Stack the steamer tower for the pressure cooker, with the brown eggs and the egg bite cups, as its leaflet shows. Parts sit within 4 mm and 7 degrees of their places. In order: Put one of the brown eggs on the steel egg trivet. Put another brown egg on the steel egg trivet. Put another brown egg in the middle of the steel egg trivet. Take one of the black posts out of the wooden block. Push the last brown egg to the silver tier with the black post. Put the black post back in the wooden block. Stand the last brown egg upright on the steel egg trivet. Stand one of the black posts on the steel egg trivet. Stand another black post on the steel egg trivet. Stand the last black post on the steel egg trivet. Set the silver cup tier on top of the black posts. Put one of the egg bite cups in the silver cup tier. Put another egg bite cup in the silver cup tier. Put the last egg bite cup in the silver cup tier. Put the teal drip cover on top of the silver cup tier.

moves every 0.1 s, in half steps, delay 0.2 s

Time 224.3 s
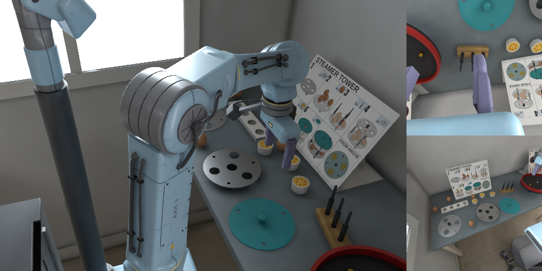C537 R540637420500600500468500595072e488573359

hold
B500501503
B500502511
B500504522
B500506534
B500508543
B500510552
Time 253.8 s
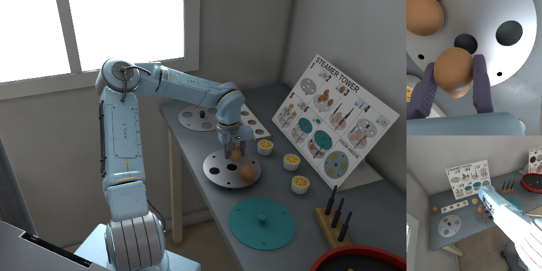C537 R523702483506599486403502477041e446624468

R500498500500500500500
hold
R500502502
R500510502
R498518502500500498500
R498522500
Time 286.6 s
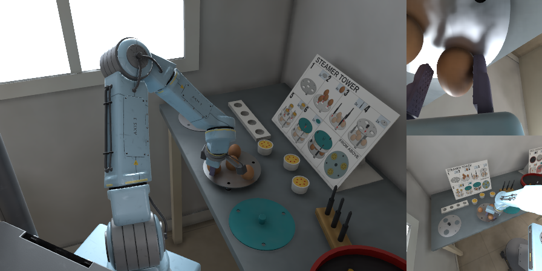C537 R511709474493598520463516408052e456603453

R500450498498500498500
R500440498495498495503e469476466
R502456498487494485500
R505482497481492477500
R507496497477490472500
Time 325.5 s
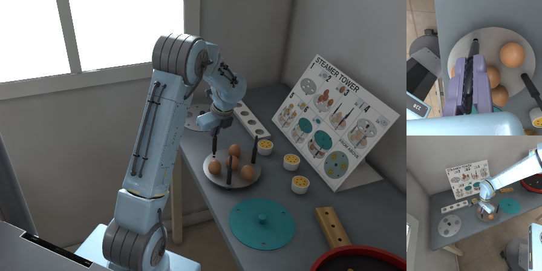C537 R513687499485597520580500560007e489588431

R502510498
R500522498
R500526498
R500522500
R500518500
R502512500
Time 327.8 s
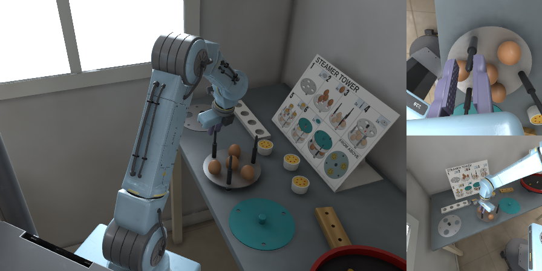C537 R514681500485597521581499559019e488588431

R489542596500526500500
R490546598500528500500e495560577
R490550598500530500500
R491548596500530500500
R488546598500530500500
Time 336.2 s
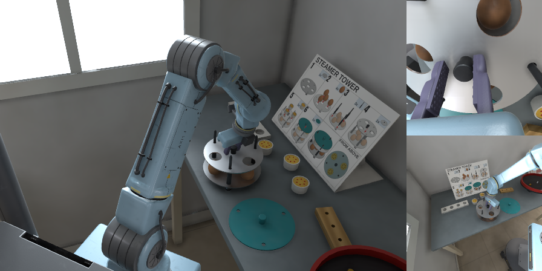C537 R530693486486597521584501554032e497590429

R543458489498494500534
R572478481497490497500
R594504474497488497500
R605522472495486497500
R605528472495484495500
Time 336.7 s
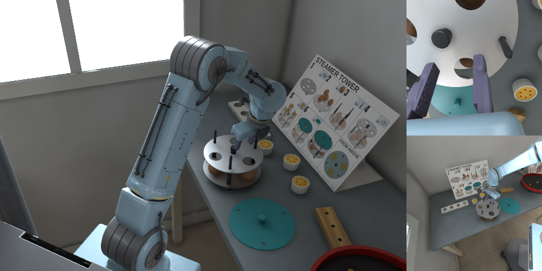C537 R542685483486597518581501559051e499589427

R600534473497482495500
R601540471497482495500e571548504
R594546474497486495500e569552503
R585550478497488495500e562552506
R566546482497490495500e548546505
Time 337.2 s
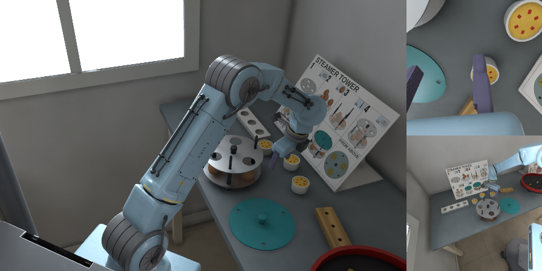C537 R572696475487598512570500572066e521604430

R544536487498494498500
R520518494500498498500
hold
hold
hold
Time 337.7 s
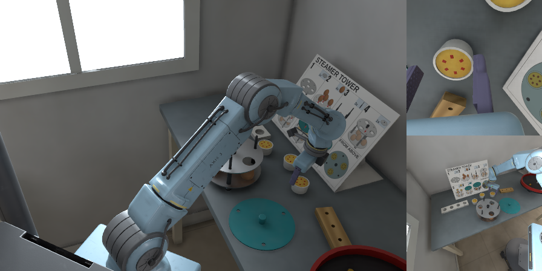C537 R583704472489599510566500575066e529611431

R502512498
R503524495
R504528493
R504522493
R503516495
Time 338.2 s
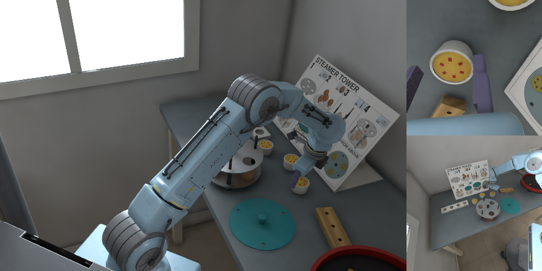C537 R583707471489599510566500575066e530612431

R501512496
R498506498
hold
hold
R500500500498500500485
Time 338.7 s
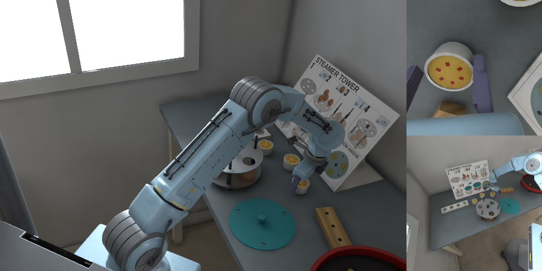C537 R584711470489599510566500575066e531614431

hold
hold
hold
R500500498500500500497
hold
hold
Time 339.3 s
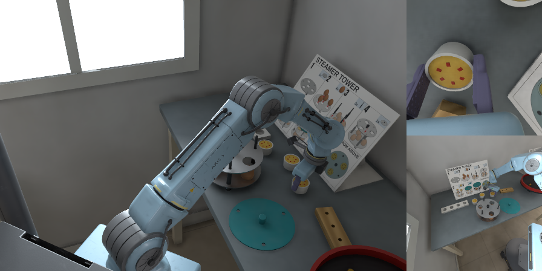C537 R584711470489599509566500575053e531614431

hold
R500484500
R498466502
R489440504
R474424506
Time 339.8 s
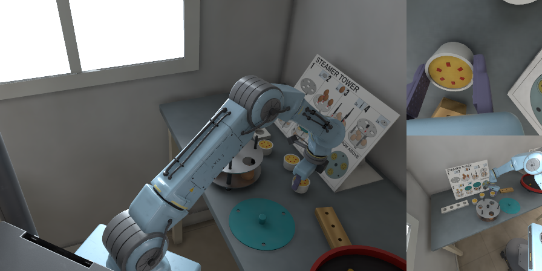C537 R584708470489599509566500575053e531614431

R446422512
R422430519
R409450523
R401464523
R396478524
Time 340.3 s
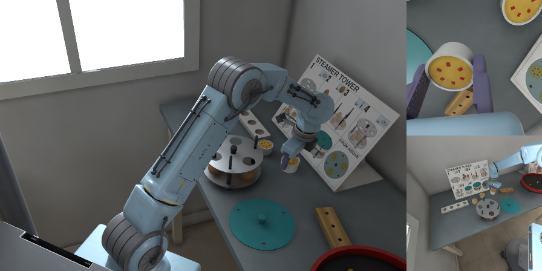C537 R570690473489599510566500575053e519601428

R401488523
R422496517
R446502512
R474502506
hold
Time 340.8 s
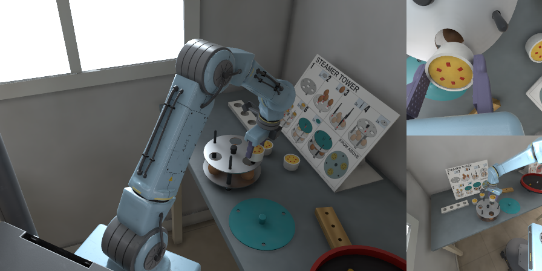C537 R544686479489599510566500575053e501590427

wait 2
R500500500
R498506500
R498520500
R498526500
R500520500
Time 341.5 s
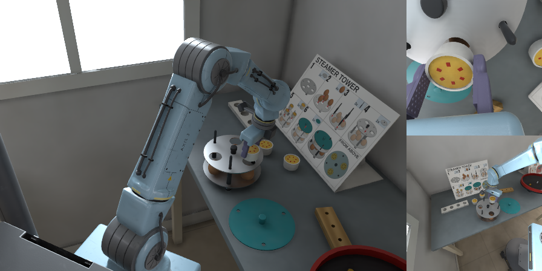C537 R543687480489599510566500575053e501591428

R500512500
R500506500
hold
hold
R500500500500500500512
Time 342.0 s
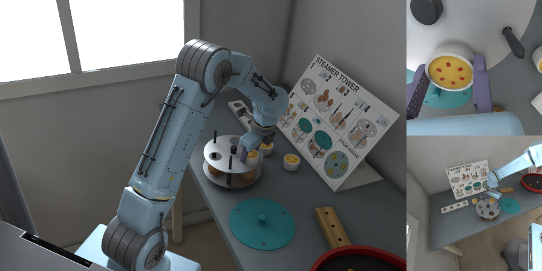C537 R543691480489599509566500575053e502592429

hold
hold
hold
hold
hold
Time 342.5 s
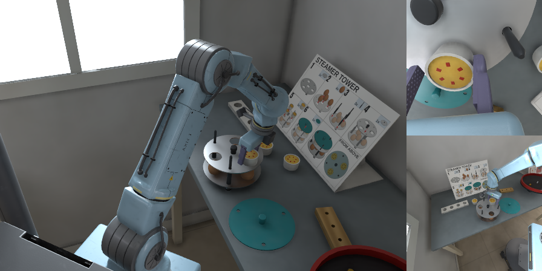C537 R543691480489599509566500575065e502592429

R502490502
R505478505
R513460507
R524452513
R550468525
R576494537
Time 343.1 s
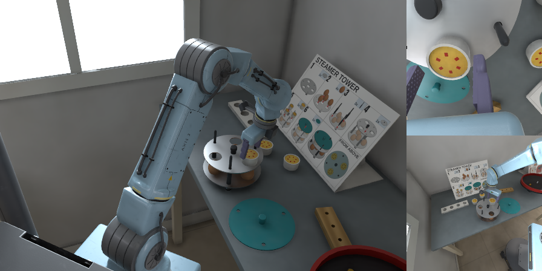C537 R545685481489599510566500575065e501591428

R585520544e564554535
R581536543e567564538
R576548537
R572556537
R566562533
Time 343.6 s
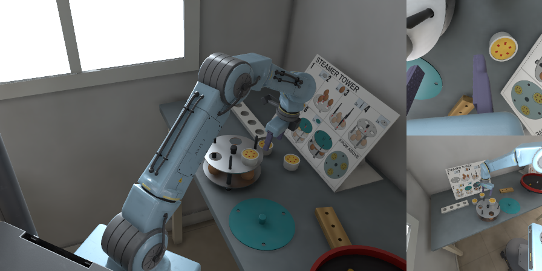C537 R567688492489599509566501575065e517606438

R555564529
R540554521
R528540514
R513520507
R503506503502500500500
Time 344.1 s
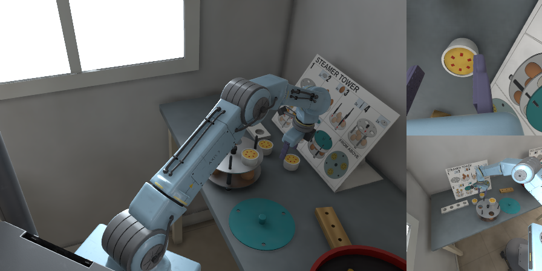C537 R580702499489599509566501575065e527622444

hold
hold
R503512497
R506522493
R506526493
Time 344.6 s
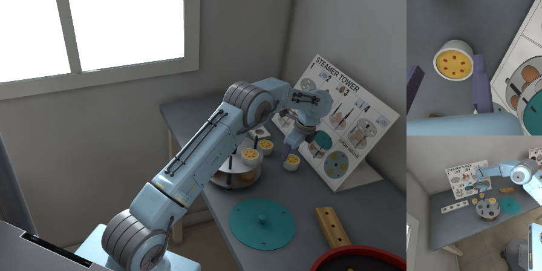C537 R581705499488599510566500575065e529625445

R504522493
R502518492
R501512494
R500506498
hold
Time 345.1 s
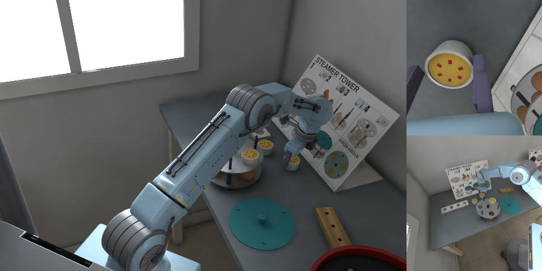C537 R582710497488599510566500575065e530627445

R500500498500500500486
hold
R500500500
hold
hold
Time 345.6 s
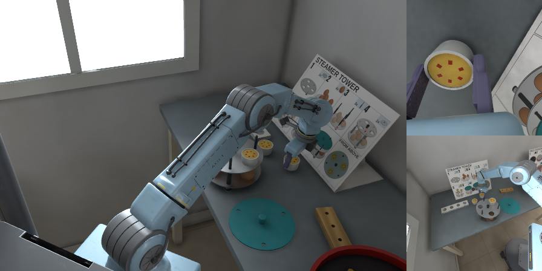C537 R582710497488599510566500575053e530627445

hold
R500486500500500500497
R498468502
R490444510
R477428521
R455426537
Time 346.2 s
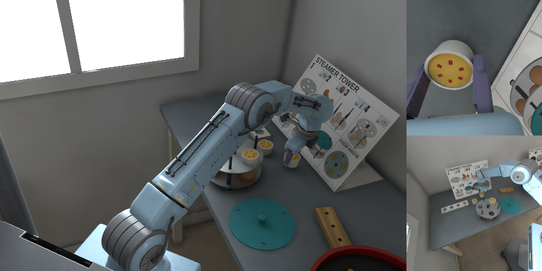C537 R582706497488599510566500575053e529625444

R434436549
R419452552
R410464543
R401474531
R398482516
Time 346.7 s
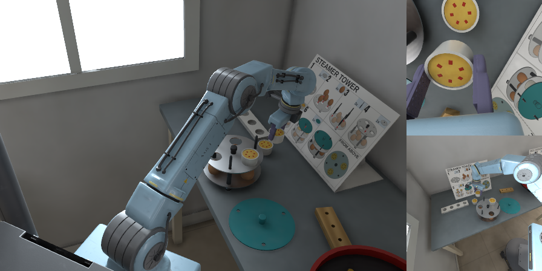C537 R563688509488599510566500575053e515614447

R399490494
R405494475
R430498466498500500500
R456502468
R480504481
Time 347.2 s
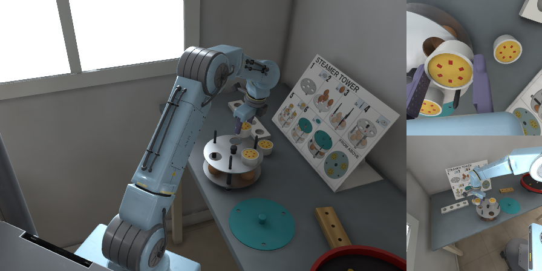C537 R538686507489599510566500575053e499600443

R494500492
hold
hold
R500512500
R500524498502500502500
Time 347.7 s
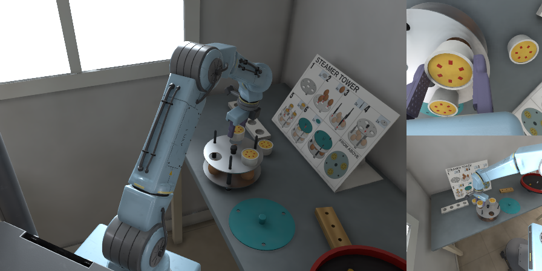C537 R535686504489599509566500575053e497598441

R500524498
R500516498
hold
R500502500
hold
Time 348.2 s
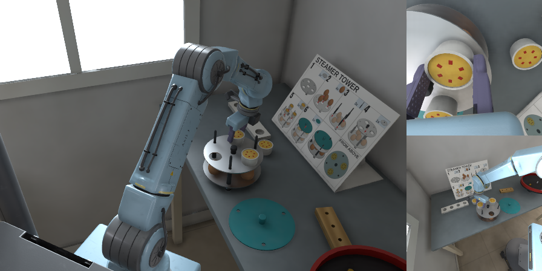C537 R535691504488599510566500575053e499599442

hold
R500502500500500500512
hold
hold
hold
hold
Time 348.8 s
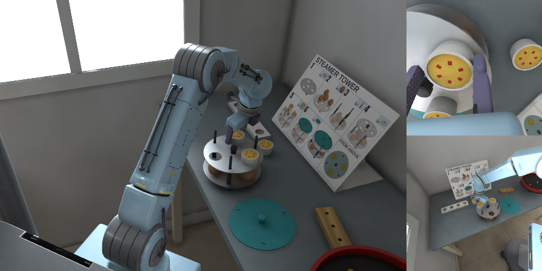C537 R535691504488599510566500575065e499600442

hold
R502488502
R505474505
R518458512500494500500
R533452520500488500500
R556470535500482500500
R575494550500474498500
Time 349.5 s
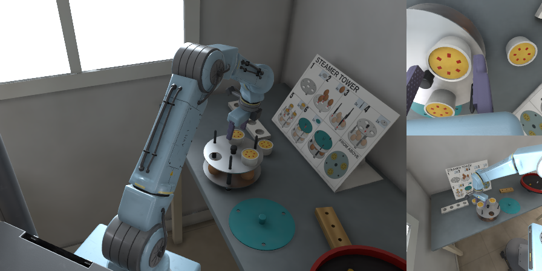C537 R538684506488599510563500577065e500600442

R579528550500470498500
R566554543500470500500
R548574531500470500500
R533588520500474500500
R514574509500480498500
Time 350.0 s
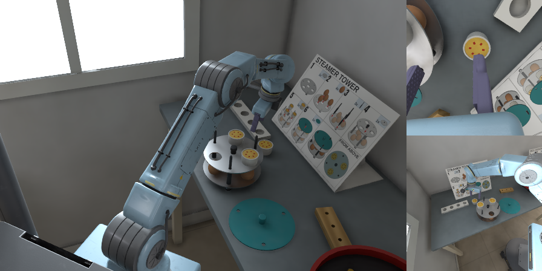C537 R556689518486599506542500591065e515621453

R505554503500488498500e517526506
R500528500
R500510500500498500500
hold
hold
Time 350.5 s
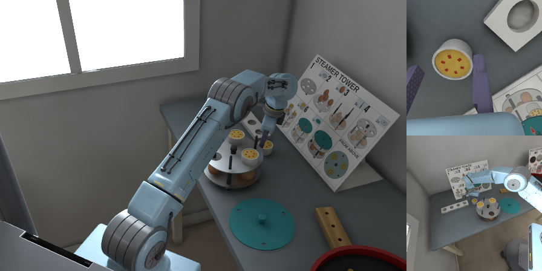C537 R559704519486599504530500595065e519628455

R503510497
R506522493
R508528494
R505524495
R503518497
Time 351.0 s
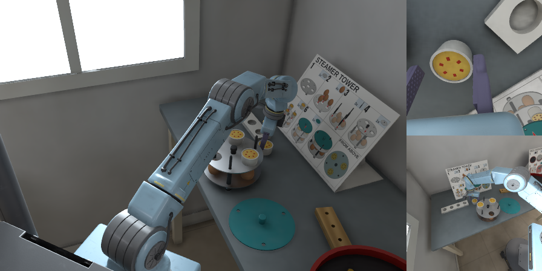C537 R559707519486599504529500596065e520630456

R501512496
hold
hold
hold
R500500500502500500486
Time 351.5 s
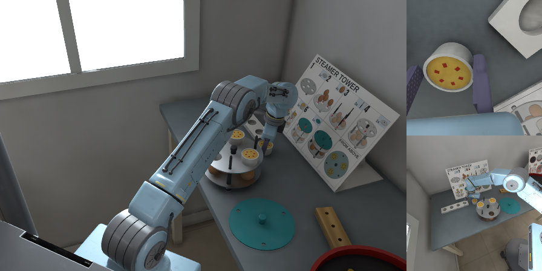C537 R560711518486599504529500596065e521631456

hold
hold
hold
hold
R500500500500500500496
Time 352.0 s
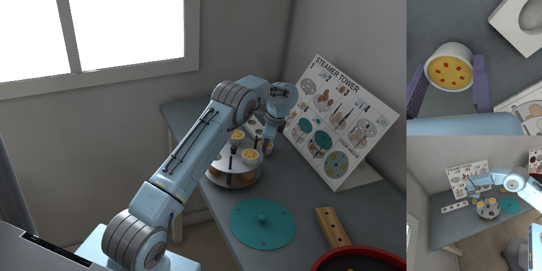C537 R560711518486599505529500596053e521630455

hold
hold
R500486500
R500468500
R498442498
R495424497
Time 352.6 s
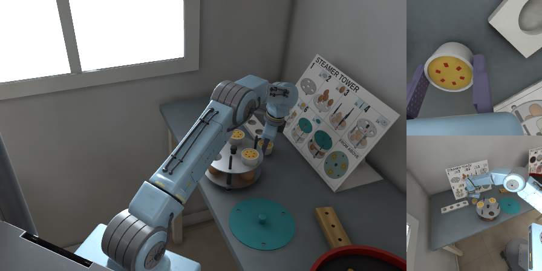C537 R560709518486599505529499596053e520629455

R488406491
R479402485498500500500
R466408476
R454414467
R440432456
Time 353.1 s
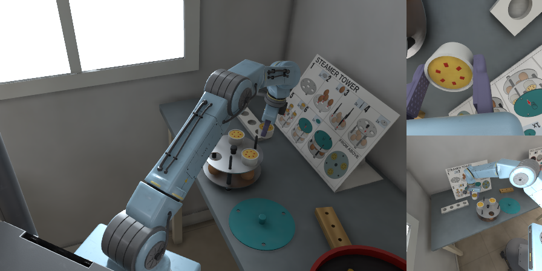C537 R556686515486599505529500596053e514615449

R427450449
R420472443
R417490440
R417510440
R420526443
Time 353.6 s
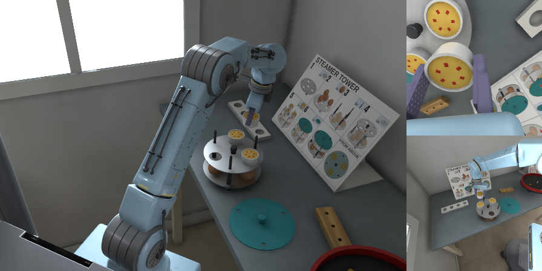C537 R540672504486599505529500596053e502597438

R426542447
R437552453
R454548467
R470538479
R486522491
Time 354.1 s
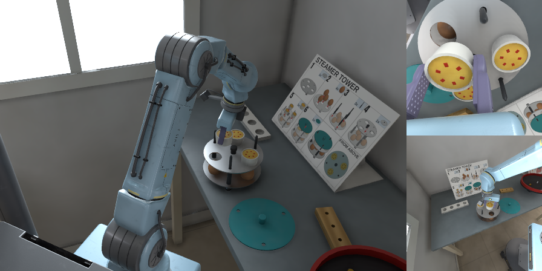C537 R519681489486599505529500596053e491587427

hold
hold
R500498500
R500500500
R498512500
R496524499
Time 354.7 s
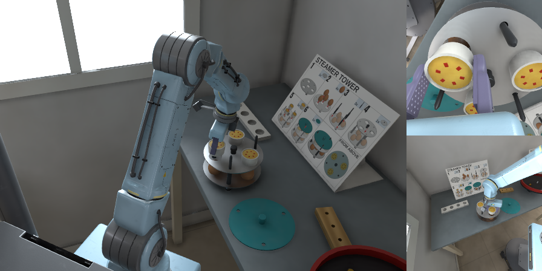C537 R515686486486599504529500596053e490586427

R498524502
R500516500
R500508500
hold
R500500500
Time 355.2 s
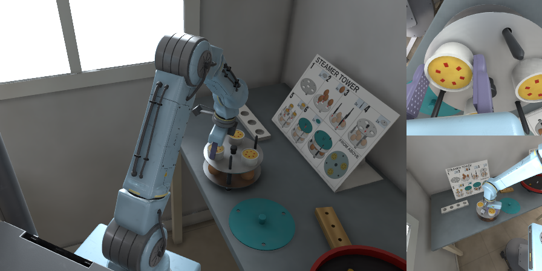C537 R515691486486599504529500596053e491588430

hold
R500500500502500500511
hold
hold
hold
hold
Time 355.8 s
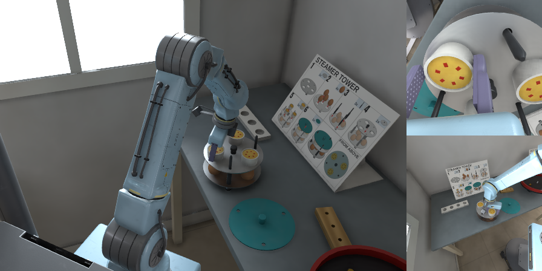C537 R515691486486599505529499596064e491588429

hold
R502490502
R501474504
R502450498
R507432489500498500500
R520432466500494500500
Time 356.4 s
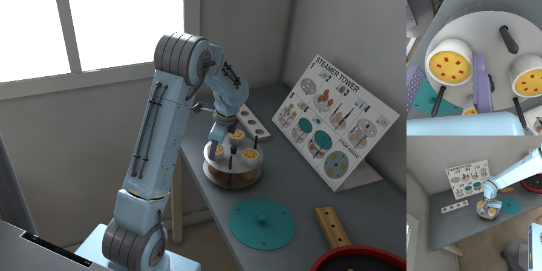C537 R515685486486599505529499596064e490586427

R532444441500492500500
R542470423500494500500
R546500414498492500472
R548524414498492500500
R545536418500492500500
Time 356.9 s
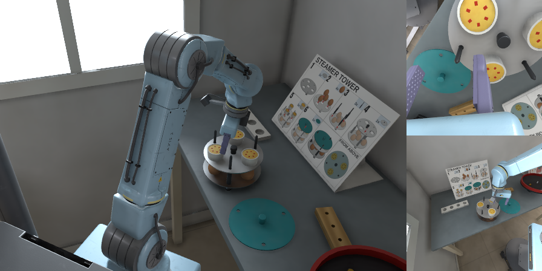C537 R523674472486599505524499597064e488581416

R542548421500492500500
R541556425500490500500
R538562431498490500500e544514496
R537568435498492500500
R534572440500494500500
